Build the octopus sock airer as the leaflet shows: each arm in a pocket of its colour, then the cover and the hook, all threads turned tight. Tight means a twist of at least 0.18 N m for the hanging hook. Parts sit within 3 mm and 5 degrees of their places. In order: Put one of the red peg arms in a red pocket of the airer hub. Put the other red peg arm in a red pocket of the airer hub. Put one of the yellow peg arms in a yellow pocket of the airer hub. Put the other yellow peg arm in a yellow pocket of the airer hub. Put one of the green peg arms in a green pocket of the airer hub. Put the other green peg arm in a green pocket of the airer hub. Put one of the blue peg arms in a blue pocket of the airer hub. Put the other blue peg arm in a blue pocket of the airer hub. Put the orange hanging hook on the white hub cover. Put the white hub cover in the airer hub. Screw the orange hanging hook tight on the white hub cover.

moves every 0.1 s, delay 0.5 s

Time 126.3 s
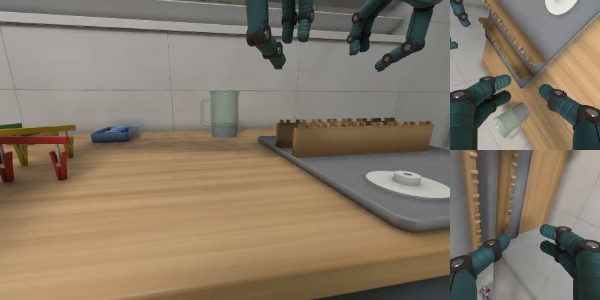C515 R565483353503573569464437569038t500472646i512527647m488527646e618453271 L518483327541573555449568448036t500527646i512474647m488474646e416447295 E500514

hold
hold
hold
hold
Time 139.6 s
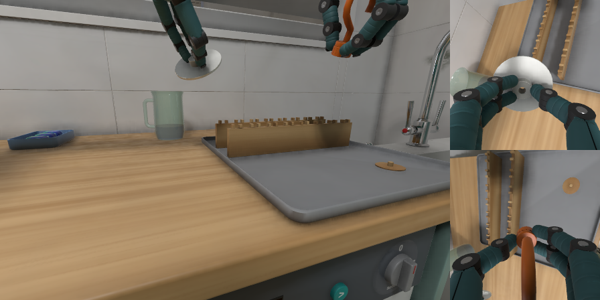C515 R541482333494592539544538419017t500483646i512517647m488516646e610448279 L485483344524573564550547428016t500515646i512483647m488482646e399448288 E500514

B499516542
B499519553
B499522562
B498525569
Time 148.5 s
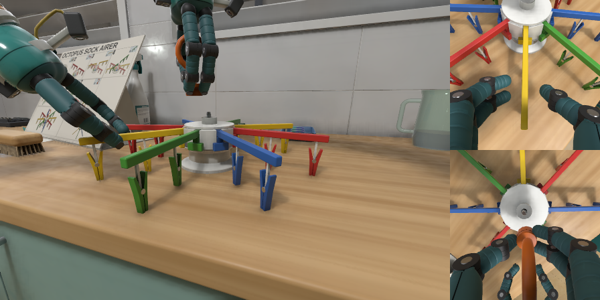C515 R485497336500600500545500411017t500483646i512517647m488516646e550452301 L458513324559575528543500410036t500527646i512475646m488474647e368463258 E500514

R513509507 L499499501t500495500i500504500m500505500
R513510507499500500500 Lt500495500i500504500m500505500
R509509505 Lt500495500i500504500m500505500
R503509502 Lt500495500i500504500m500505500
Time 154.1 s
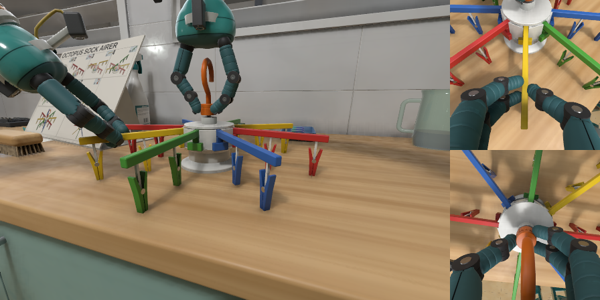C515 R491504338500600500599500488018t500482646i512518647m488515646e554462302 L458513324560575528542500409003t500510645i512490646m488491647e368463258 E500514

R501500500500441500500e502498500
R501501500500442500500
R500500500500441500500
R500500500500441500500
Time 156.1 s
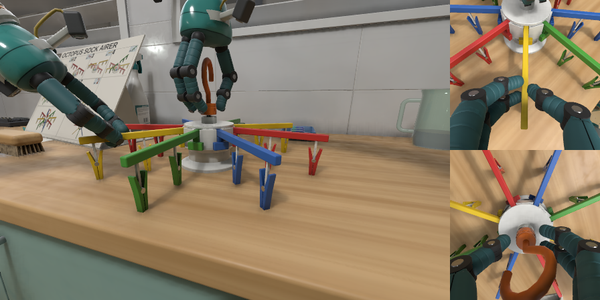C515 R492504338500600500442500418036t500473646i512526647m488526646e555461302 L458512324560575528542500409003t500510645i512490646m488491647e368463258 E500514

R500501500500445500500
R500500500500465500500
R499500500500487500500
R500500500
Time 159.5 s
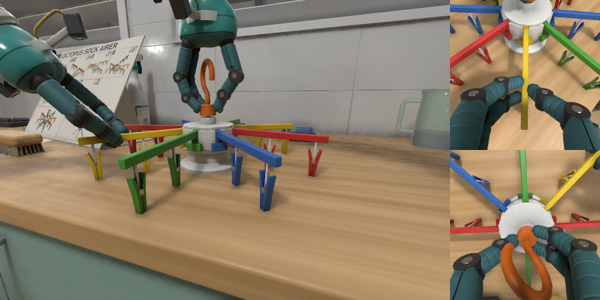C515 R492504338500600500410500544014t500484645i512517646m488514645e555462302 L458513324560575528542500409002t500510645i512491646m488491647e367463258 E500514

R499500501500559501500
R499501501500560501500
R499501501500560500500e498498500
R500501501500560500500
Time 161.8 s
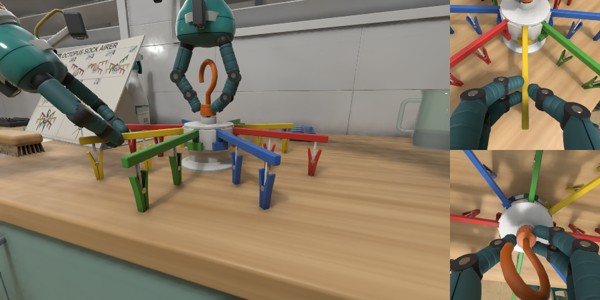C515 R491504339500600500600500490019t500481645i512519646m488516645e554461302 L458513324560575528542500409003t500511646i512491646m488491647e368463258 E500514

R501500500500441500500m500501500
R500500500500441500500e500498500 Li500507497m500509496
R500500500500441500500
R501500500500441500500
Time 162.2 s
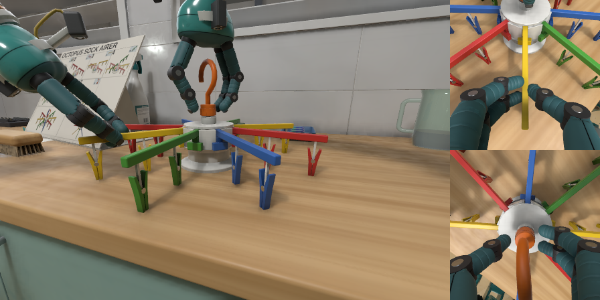C515 R491504339500600500577500563035t500472645i512525646m488525646e554461302 L458513324560575528542500409003t500511646i512491646m488491647e368463258 E500514

R501500500500441500500
R500500501500441500500
R500500501500441500500e500497500
R501501500500441499500
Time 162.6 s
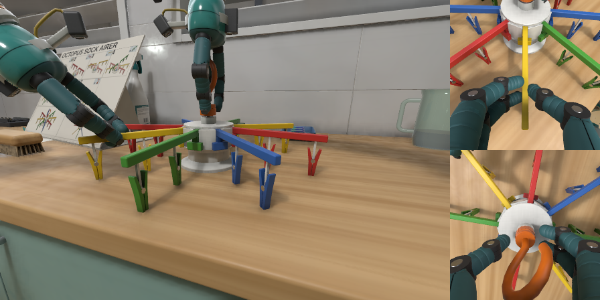C515 R491504338500600500501500600036t500472645i512526646m488525646e555461302 L458512324560575528542500409003t500511646i512491646m488491647e368463258 E500514

R501500500500441500500
R499500501500440500500
R499500501500441500500
R499500500500441500500e500497499
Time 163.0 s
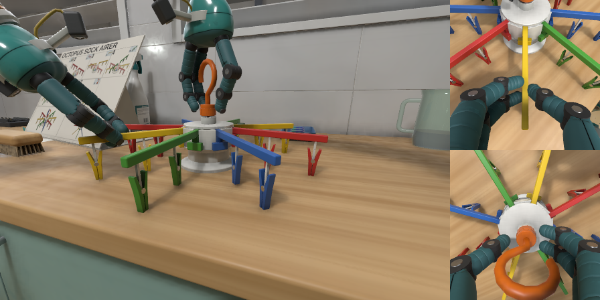C515 R492504339500600500424500565036t500473645i512526646m488526646e555462302 L458512324560575528542500409003t500511646i512491646m488491647e368463258 E500514

R500500501500441500500
R500499501500442500500
R499501500500442500500
R499500500500440500500
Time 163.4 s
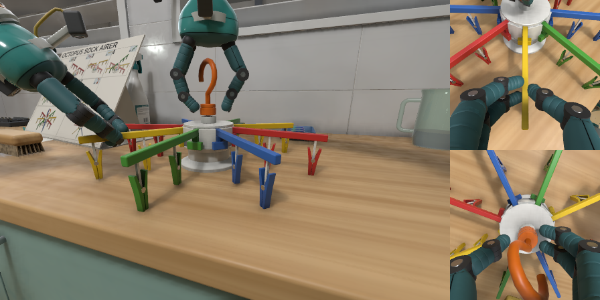C515 R492504339500600500402500482036t500473645i512526646m488526646e555461302 L458512324560575528542500409003t500511646i512491646m488491647e367463258 E500514

R500500500500441500500e500498500
R500500500500441500500
R499500500501441500500
R499500500501444500500
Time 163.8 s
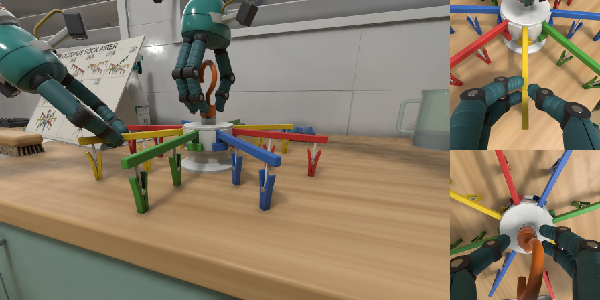C515 R492504339500600499450499413036t500473645i512526646m488526646e554461302 L458513324560575528542500409003t500511646i512491646m488491647e368463258 E500514

R500500500500465500500
hold
R500500500500498500500
hold
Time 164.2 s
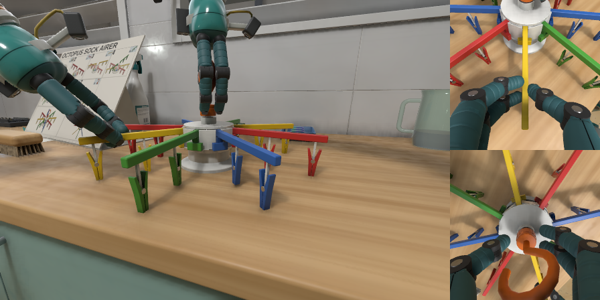C515 R491504339500600499535499406036t500473645i512526646m488526646e554461302 L458513324560575528542500409003t500511646i512491646m488491647e368463258 E500514

hold
Rt500504500i500496500m500496500
R499500500500501500500t500505500i500495500m500495500
Rt500505500 Lt500489495i500507498m500509497
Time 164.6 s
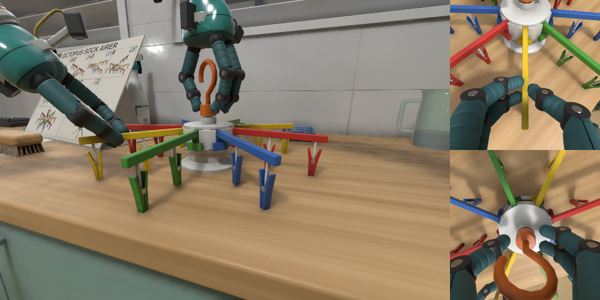C515 R491504339500600500578500437036t500473645i512526646m488526646e554462302 L458513324560575528542500409003t500511646i512491646m488491647e368463258 E500514

Rt500505500i500495500m500495500
Rt500505500i500495500m500495500
R500500500500501500500t500505500i500495500
Rt500505500i500495500m500495500
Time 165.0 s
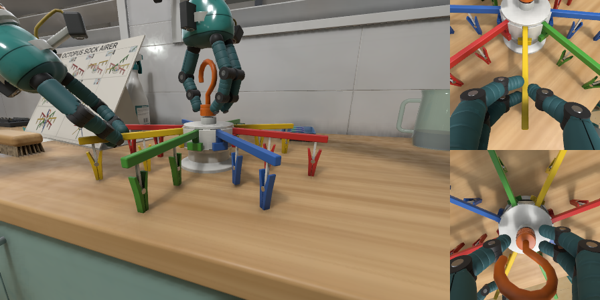C515 R491504339500600500578500437033t500474645i512524646m488524646e554462302 L458513324560575528542500409003t500511646i512491646m488491647e368463258 E500514

R500501500500505500500t500502500i500495500m500501500
R500501500500525500500t500505499i500497499m500496499e501497500
R500501500500547500500t500515494i500489496m500488496
R500500500500557500500t500523488i500483492m500481492
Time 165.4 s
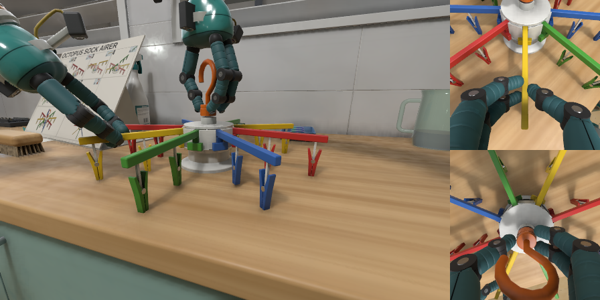C515 R491504339500600500577500437021t500481645i512519647m488519647e554462302 L458513324560575528542500409003t500510645i512490646m488491647e368463258 E500514

R501500500500559500500t500519491i500485494m500485494
R501500500500560501500t500519491i500485494m500484494
R500500500500560501500t500519491i500484494e501498500
R500500500500560500500t500520491
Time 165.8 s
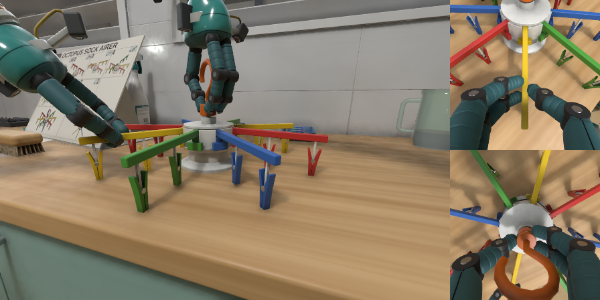C515 R491504339500600500559500419017t500483646i512516647m488518647e554461302 L458512324560575528542500409003t500510645i512490646m488491647e368463258 E500514

R500500500500560500500m500483493
R500500499500561500500t500521490i500483493
R500500499500560500500t500523489i500482493m500481493e501499500
R500500500500560500500t500524488i500481492m500480492
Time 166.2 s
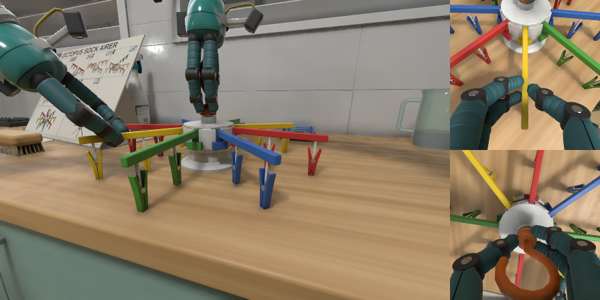C515 R491504339500600500475500403014t500484645i512515646m488516646e554462302 L458512324560575528542500409003t500510645i512490646m488491647e367463258 E500514

R500500500500559501500
R500500500500560501500t500525487i500480491m500479491
R500500500500560500500e499498500
R500500500500560500500t500526487
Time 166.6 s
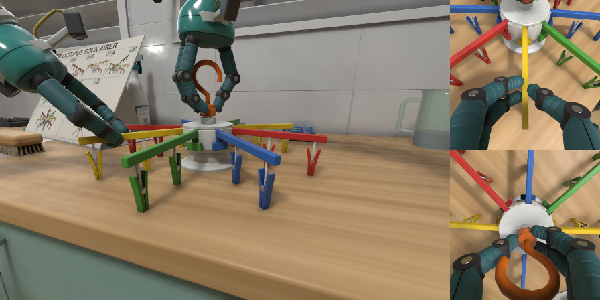C515 R491504339500600500409500459014t500484645i512515646m488516646e554462302 L458513324560575528542500409003t500510645i512490646m488491647e368463258 E500514

R500500499500560500500t500526486i500479491m500478490
R500500500500560500500e500499500
R499500500500560500500
R500500500500560500500
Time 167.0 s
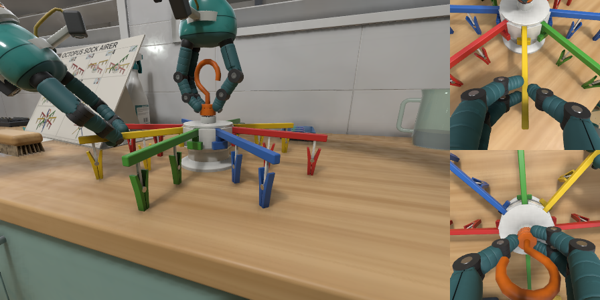C515 R491504339500600500410500544014t500484645i512515646m488516646e555462302 L458512324560575528542500409003t500510645i512490646m488491647e367463258 E500514

R500500500500560500500
R500500501500560500500e500498499
R500500501500560500500
R500500501500560500500
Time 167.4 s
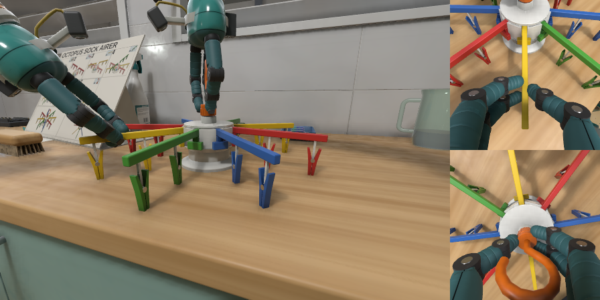C515 R491504338500600500478500598013t500485645i512515646m488516646e555461302 L458512324560575528542500409003t500510645i512490646m488491647e368463258 E500514

R500500500500560500500
R500500500500560500500e501499500
R500500500500556500500
R500500501500536500500
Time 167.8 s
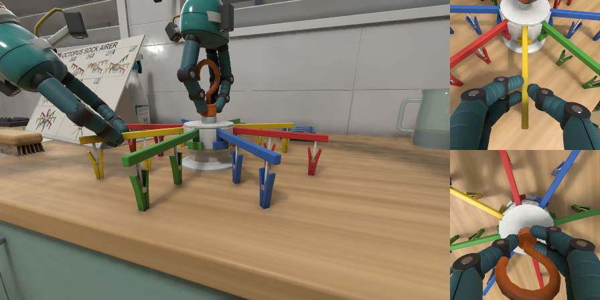C515 R491504339500600500562500579013t500485645i512515646m488516646e554461302 L458512324560575528542500409003t500510645i512490646m488491647e368463258 E500514

hold
R500500500
hold
Rt500520490i500484493m500483493
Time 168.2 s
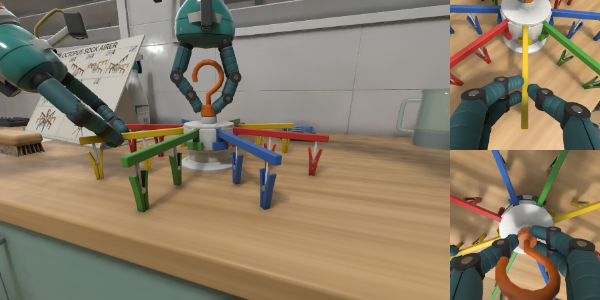C515 R491504339500600499600500503013t500485645i512515646m488516646e554461302 L458512324560575528542500409003t500510645i512490646m488491647e368463258 E500514

Rt500507497i500494498m500494498
Rt500499500i500501500m500501500
R500500499500496500500t500498500i500502500m500502500
R501500499500488500500t500498500i500503500m500503500
R501500499500470500500t500497500i500504500m500504500
R500500498500452500500t500491500i500509500m500509500
R500500498500442500500t500490500m500507500e503498499
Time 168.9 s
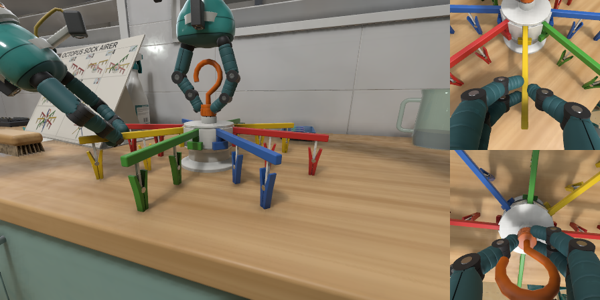C515 R491504339500600499598500482014t500484645i512515646m488516646e554461302 L458512324560575528542500409003t500510645i512490646m488491647e368463258 E500514

R501500499500441500500t500494500
R501500500500442500500
R500501500500441500500t500501500
R500500500500440500500
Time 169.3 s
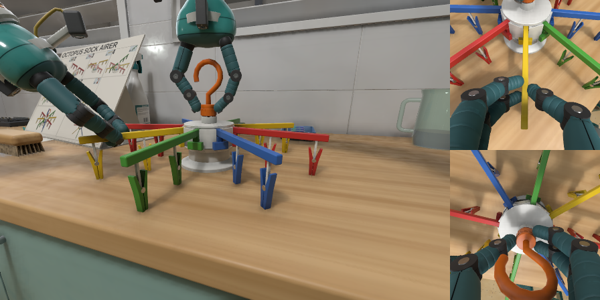C515 R491504339500600499600500503021t500480645i512518646m488519647e554461302 L458512324560575528542500409003t500510645i512490646m488491647e368463258 E500514

R501500500500441500500e502498500
R501500500500441500500
R501500500500441500500
R500500500500442500500 Li500508496
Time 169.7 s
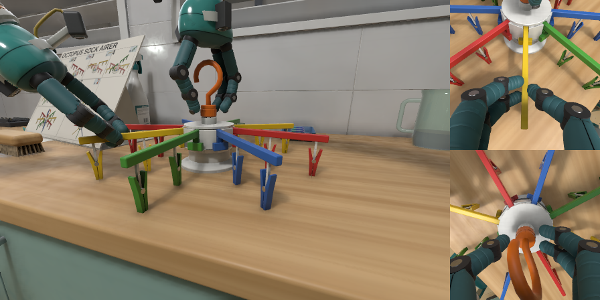C515 R491504338500600500563500578037t500472645i512526646m488526647e555461302 L458512324560575528542500409003t500510645i512490646m488491647e368463258 E500514

R500500500500441500500e500498500
R500500501500440500500
R501500501500440500500
R500500500500441500500
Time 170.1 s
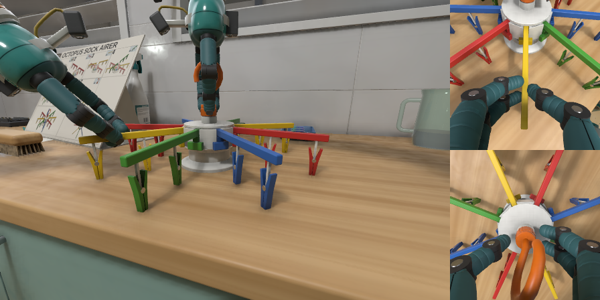C515 R492504338500600500479500598036t500473645i512526646m488526647e555461302 L458512324560575528542500409003t500510645i512490646m488491647e368463258 E500514

R500500500500441500500
R500500501500441499500e499497499
R500500501500441499500
R499500501500440500500
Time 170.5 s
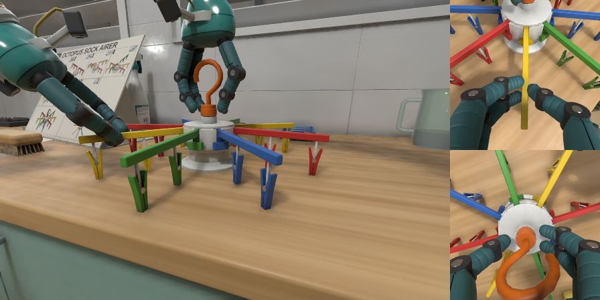C515 R492504338500600500412500547036t500473645i512526646m488526647e555461302 L458512324560575528542500409003t500510645i512491646m488491647e368463258 E500514

R499501500500441500500
R500500500500441500500e501498500
R500500500500441500500
R499499500500442500500
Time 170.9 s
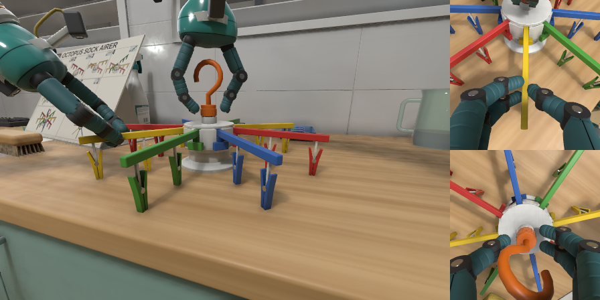C515 R492504338500600499407500463036t500473645i512526646m488526647e555462302 L458512324560575528542500409003t500510645i512491646m488491647e368463258 E500514

R499499500500441500500
R499500500500441500500
R500500500500445500500e502498499
R500500500500465500500
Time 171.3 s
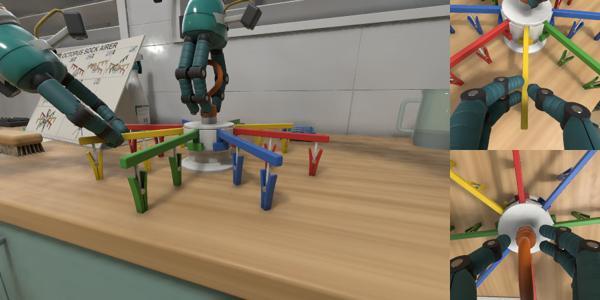C515 R491504339500600499470500405036t500473645i512526646m488526647e555461302 L458512324560575528542500409003t500510645i512491646m488491647e368463258 E500514

hold
R499501500500498500500
hold
R500500500
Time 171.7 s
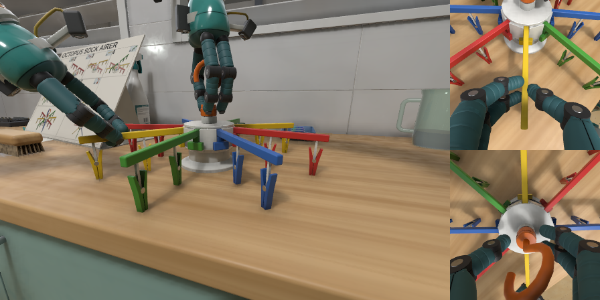C515 R491504339500600499554499416036t500473645i512526646m488526647e554462302 L458512324560575528542500409003t500510645i512491646m488491647e368463258 E500514

Rt500504500i500496500m500496500
Rt500505500m500495500
Ri500496500m500495500
R500500500500501500500t500505500i500496500m500495500
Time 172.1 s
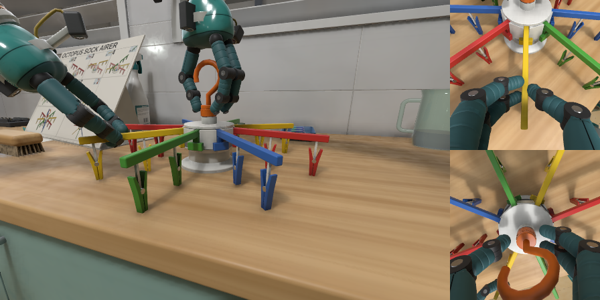C515 R491504339500600500577500436036t500473645i512526646m488526647e554461302 L458512324560575528542500409003t500510645i512491646m488491647e368463258 E500514

Rt500505500i500496500m500495500
Ri500496500m500495500
Rt500504500i500496500m500495500
R500500500500501500500t500500501i500496500m500499500
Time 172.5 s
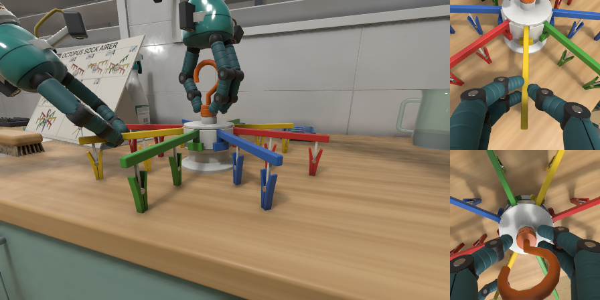C515 R491504339500600500577500436029t500477645i512523646m488523647e554461302 L458512324560575528542500409003t500510645i512491646m488491647e368463258 E500514

R500500500500505500500i500496500
R501500500500525500500t500502499i500499500m500498499 Li500507498m500510496
R501500500500547500500t500513495i500493498m500490497
R500500500500557500500t500521490i500488495m500484494
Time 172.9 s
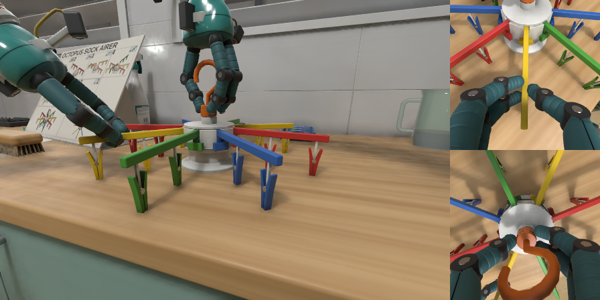C515 R491504339500600500576500436020t500481645i512519646m488518647e554461302 L458512324560575528542500409003t500510645i512491646m488491647e368463258 E500514

R500500500500559500500t500521491i500487495m500484494e502498499
R501500500500560500500t500520491i500486494m500483494
R501500500500559500500t500520491i500485494m500483493
R500500500500560500500m500482493
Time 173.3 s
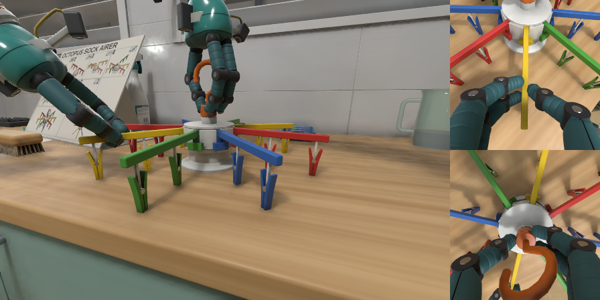C515 R491504339500600500557500418018t500481646i512516647m488518647e554461302 L458512324560575528542500409003t500510645i512491646m488491647e368463258 E500514

R500500500500560500500t500521490
R500500500500560500500i500484494m500481493e503498499
R500500499500559500500t500522489i500484493
R500500499500559500500m500481492
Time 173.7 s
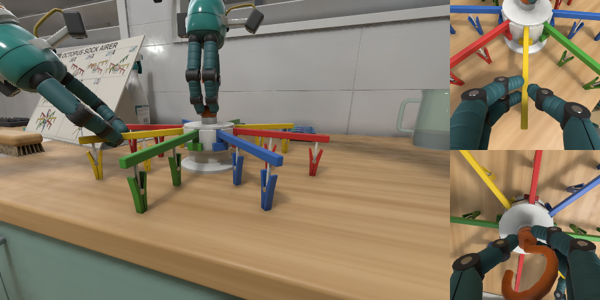C515 R492504339500600499474499403014t500484645i512515646m488516646e555461302 L458512324560575528542500409003t500510645i512491646m488491647e368463258 E500514

R500500500500560500500t500523489i500483493
R500500500500561500500m500480492
R500500500500560500500t500524488e500498500
R500500499500560500500i500482492m500479491
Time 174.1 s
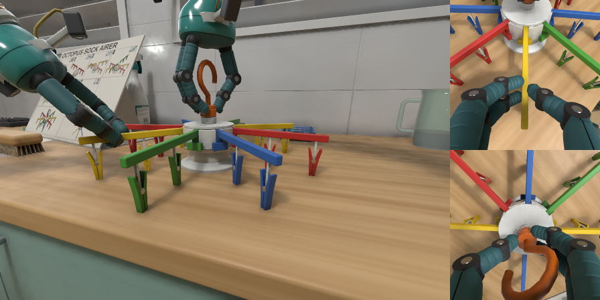C515 R492504338500600499409500459014t500484645i512515646m488516647e555461302 L458512324560575528542500409003t500510645i512491646m488491647e367463258 E500514

R500500500500560500500t500525487
R500500500500560500500
R500500500500559500500t500526486i500481491m500478490e499498500
R500500500500560500500
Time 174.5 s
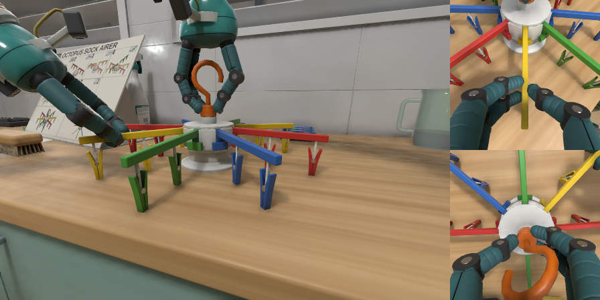C515 R492504338500600500411500545014t500484645i512515646m488516647e555462302 L458512324560575528542500409003t500510645i512491646m488491647e368463258 E500514

R500500500500560500500
R500500500499560500500e499499500
R500500501500560500500
R500500501500560500500
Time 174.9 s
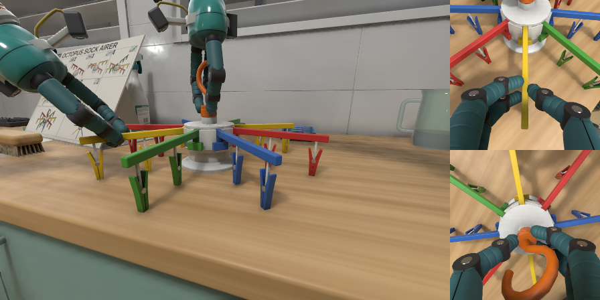C515 R491505338500600500478500598014t500484645i512515646m488516646e555462302 L458512324560575528542500409003t500510645i512491646m488491647e368463258 E500514

R500500501500559500500
R500500501500560500500e501498499
R500500500500556500500
R500500500500535500500
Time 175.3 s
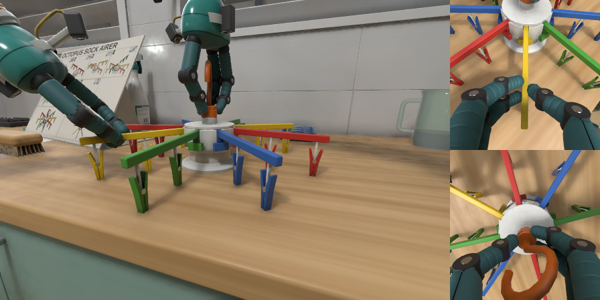C515 R491505338500600499562500579014t500484645i512515646m488516646e555462302 L458513324560575528542500409003t500510645i512491646m488491647e368463258 E500514

R500500500500513500500
hold
hold
Rt500520490i500486494m500483493
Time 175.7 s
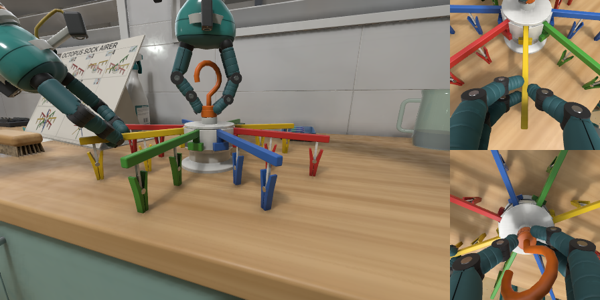C515 R491505338500600500600500503014t500484645i512515646m488516646e554461302 L458513324560575528542500409003t500510645i512491646m488491647e368463258 E500514

R500500500500499500500t500507497i500495498m500494498
R501500500500495500500t500499500i500501500m500501500
R501500499500488500500t500498500i500502500m500502500
R500500499500470500500t500498500i500503500m500503500
R500500499500451500500t500497500i500504500m500504500
R500500499500442500500t500492500i500508500m500509500
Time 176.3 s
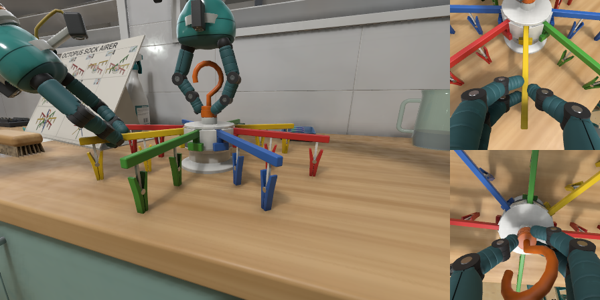C515 R491505338500600499598500482014t500484645i512515646m488516646e554461302 L458513324560575528542500409003t500510645i512491646m488491647e368463258 E500514

R501500500500440500500e502498500
R501500500500440500500t500495500i500506501m500505500
R501500500500441500500
R500500500500440500500
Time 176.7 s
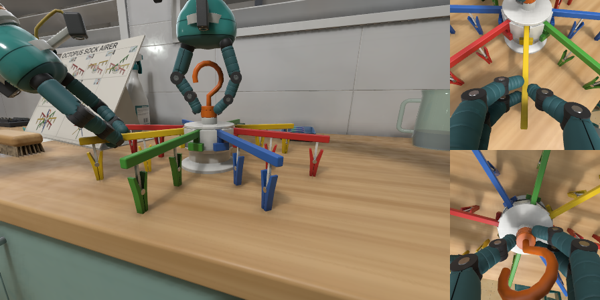C515 R491505338500600500600500505020t500481645i512517646m488518646e554462302 L458513324560575528542500409003t500510645i512491646m488491647e368463258 E500514

R500500500500440500500e501498500
R500500500500440500500
R501500500500440500500
R501500500500440500500
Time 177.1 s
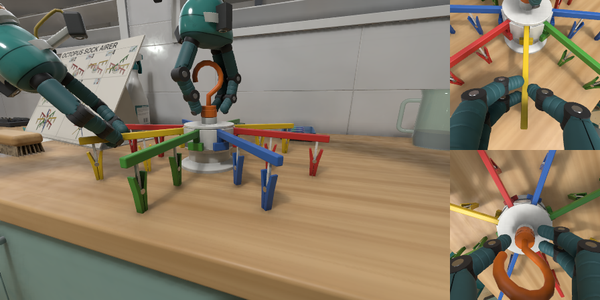C515 R491505338500600500561500579034t500473645i512524646m488526647e555461302 L458512324560575528542500409003t500510645i512491646m488491647e368463258 E500514

R501500500500440500500
R500500500500440499500e498497500
R500500501500440499500
R500500501500440500500
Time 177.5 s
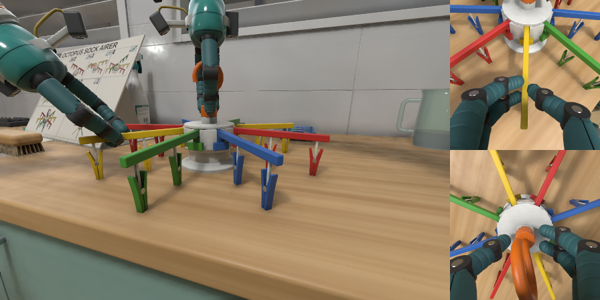C515 R492504338500600500476500597035t500473645i512526647m488526647e555461302 L458512324560575528542500409003t500510645i512491646m488491647e368463258 E500514

R500501501500441500500
R500500501500440500500e499498500
R499500500500440500500
R499500500500440500500
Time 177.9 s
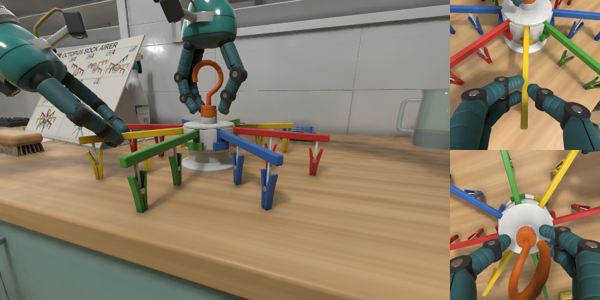C515 R492505338500600500410500543035t500473645i512526647m488526647e556462302 L458512324560575528542500409003t500510645i512491646m488491647e367463258 E500514

R500501500500440500500
R500500501500440500500
R500500501500445499500e498497500
R499500500500465499500
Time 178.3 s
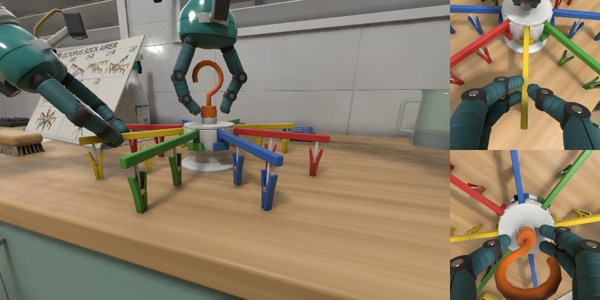C515 R492505338500600500410500457035t500473645i512526647m488526647e555462302 L458513324560575528542500409003t500510645i512491646m488491647e368463258 E500514

R500499500500487500500
hold
R500500500
Rt500504500i500495500m500496500
